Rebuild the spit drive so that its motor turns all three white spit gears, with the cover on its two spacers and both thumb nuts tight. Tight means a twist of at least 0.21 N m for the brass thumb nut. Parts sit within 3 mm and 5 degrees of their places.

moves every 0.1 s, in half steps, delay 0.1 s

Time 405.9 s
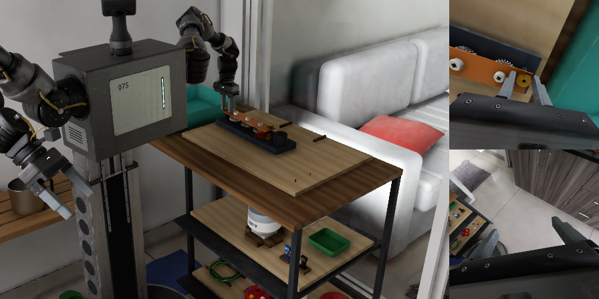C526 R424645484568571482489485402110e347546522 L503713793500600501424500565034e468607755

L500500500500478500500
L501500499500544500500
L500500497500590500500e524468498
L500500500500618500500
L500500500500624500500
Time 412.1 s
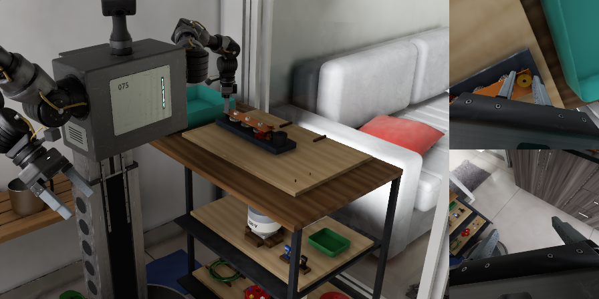C526 R424646484568571482489485402110e347546521 L503713793500600500491500600034e462617755

L500500500499378501500e504500501
L500498500500378500500e500500500
L500500500500386500486e500502500
L500500500500424500500
L500500500500476500500
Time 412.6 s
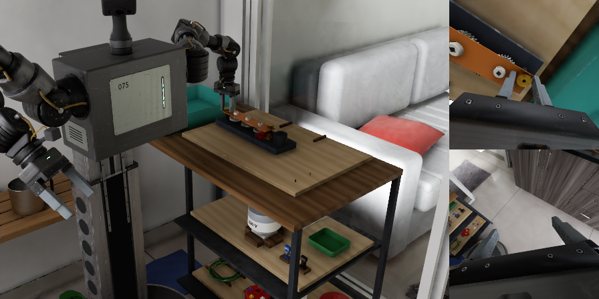C526 R424645484568571482489485402110e347546521 L503713793500600500412500548034e462618755

L500500500500542500500
L500500500500590500500
L500500500500616500500
L500500500500622500500
L500500500500624500500
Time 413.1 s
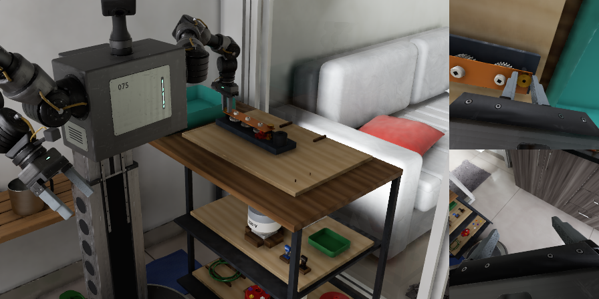C526 R424645484568571482489485402110e347546521 L503713793500600500448500585027e464614755

L500500500500622500500e527458497
L500500500500622500500
L500500500500624500500
L500500500501624501500
L500500500501622501500
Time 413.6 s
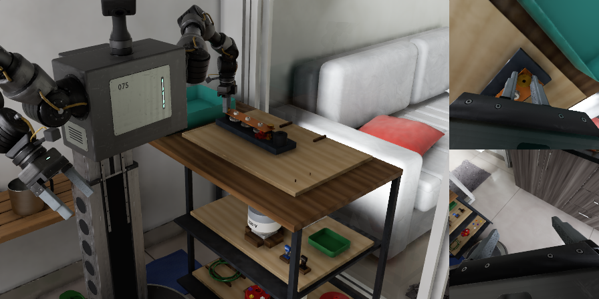C526 R424645484568571482489485402110e347546521 L503713793501600500547500588027e470605755

L500500500501622501500
L500500500500622500500
L500500500500622500500
L500500500500622500500
L500500500500622500500
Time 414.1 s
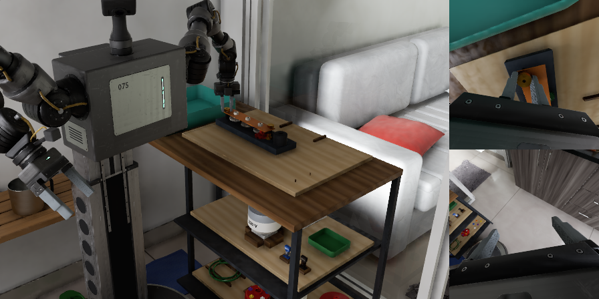C526 R424645484568571482489485402110e347546521 L503713793500600500600500506027e478598753

L500500500500624500500
L500500500500622500500e528490493
L500500500500622500500e511496497
L500500500500622500500e501498499
L500500500500624500500e499502501
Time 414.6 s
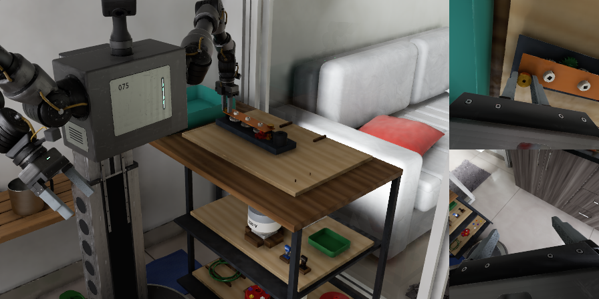C526 R424645484568571482489485402110e347546522 L503714793500600500557500418027e486595752

L500500500500624500500e503500500
L500500500500622500500e500500500
L500500500500622500500e503500500
L500500500500622500500e500500500
L500500500500624500500e500500500
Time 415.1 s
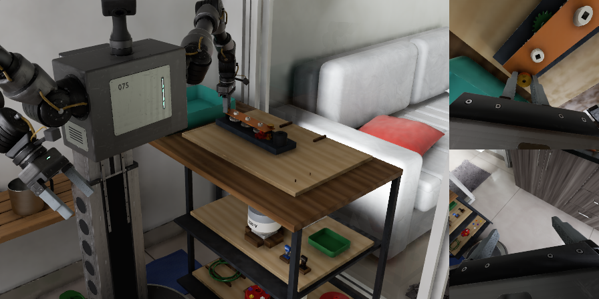C526 R424645484568571482489485402110e347546522 L503714793500600500459500409027e486595752

L500500500500622500500
L500500500500622500500
L500500500500616500510e524496495
L500500500500580500508
L500500500500538500500
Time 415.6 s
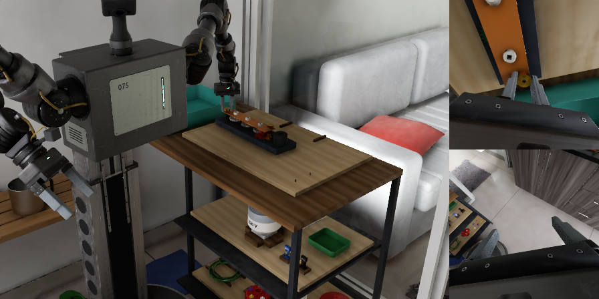C526 R424646484568571482489485402110e347546522 L503714793500600500401500485027e490595751

L500500500500510500500
hold
hold
hold
hold
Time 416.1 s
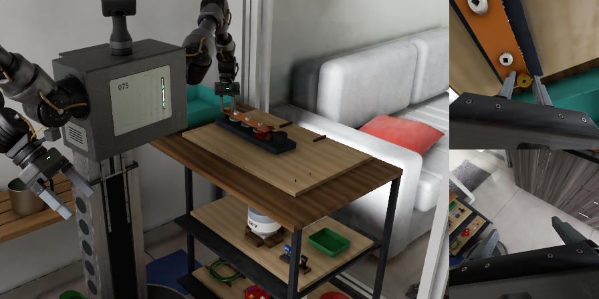C526 R424645484568571482489485402110e347546522 L503714793500600500400500494035e490595751

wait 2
L500500500500454500500
L500500500500408500500
L500500500500380500500e454510509
L499500499500378500500
L500498500500376500500
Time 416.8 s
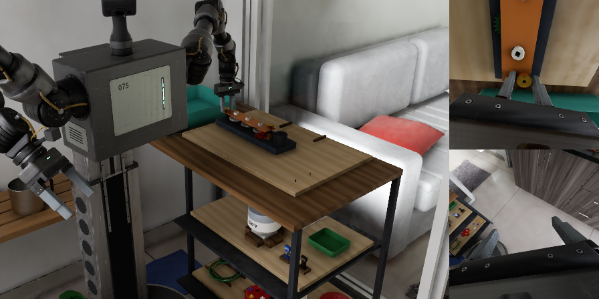C526 R424645484568571482489485402110e347546522 L503714793500600500420500440035e486596752

L500500500500376500500
L500500500500376500500
L500500500500376500500
L500498500500376500500e464528507
L501500499500376500500
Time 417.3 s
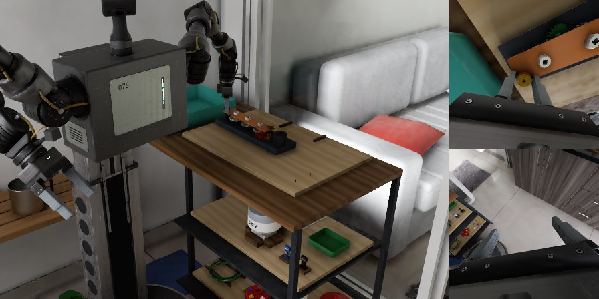C526 R424645484568571482489485402110e347546522 L503714793500600500512500401035e476600754

L500500500500378500500
L500500500500378500500
L500500500500378500500
L501502499499378501500e478540504
L500500500499376501500
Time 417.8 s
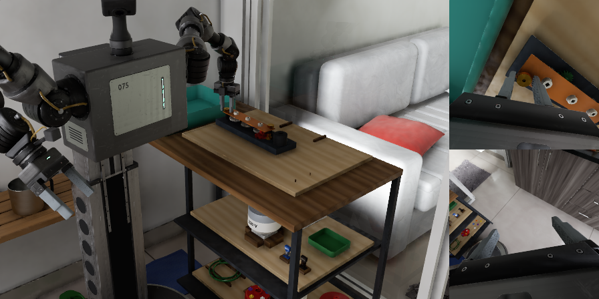C526 R424645484568571482489485402110e347546522 L503714793501600500591500459035e468607755

L500500500500376500500
L500500500501376501500
L500500500500378500500
L500500500500376500500e493522499
L500500500500376500500e494510500
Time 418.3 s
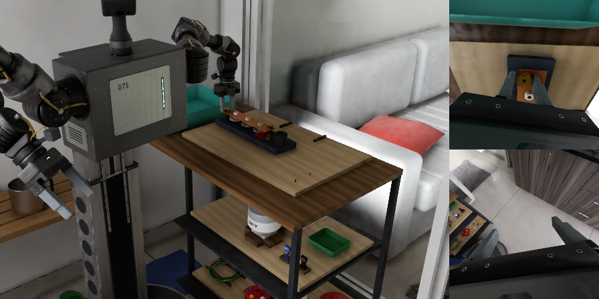C526 R424645484568571482489485402110e347546522 L503713793500600500582500558035e463616755

L500500500499378501500e501506501
L500500500500376500500e500502500
L500500500500376500500e504496498
L500500500500376500500e500502500
L500500500500376500500e499504501
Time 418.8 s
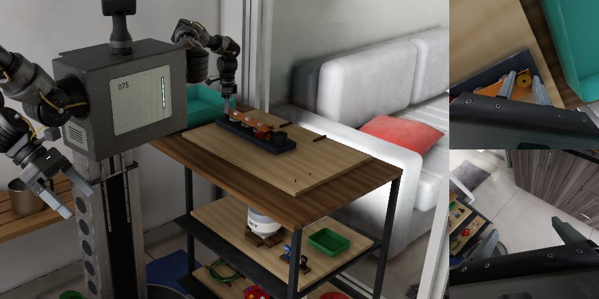C526 R424645484568571482489485402110e347546522 L503714793500600500493500600035e462618755

L500500500500376500500e500502500
L500500500500376500500e503496500
L500500500499384499486e500498500
L500500500500424500500
L499500499500478500500
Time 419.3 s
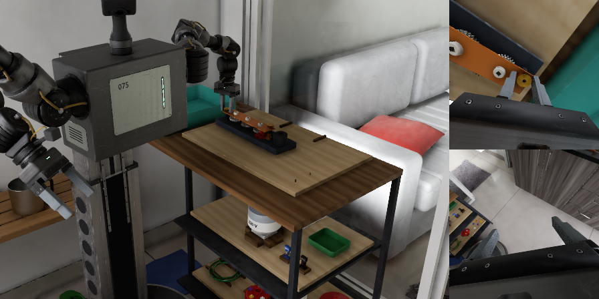C526 R424645484568571482489485402110e347546521 L503714793500600500412500547027e462618755

L499500499500542500500
L500500500500590500500
L500500500500616500500
L500500500500624500500
L500500500500624500500
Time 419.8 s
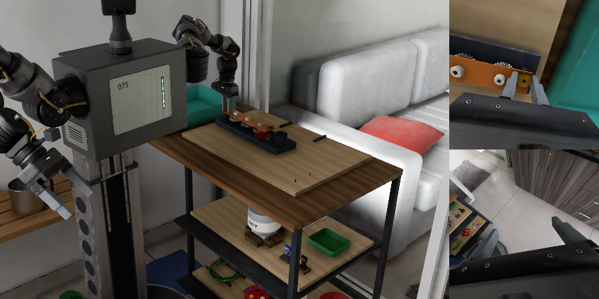C526 R424646484568571482489485402110e347546521 L503714793500600500447500585027e464614755

L500500500500622500500
L500500500501622501500
L500500500501622501500
L500500500501622501500
L500500500500622500500
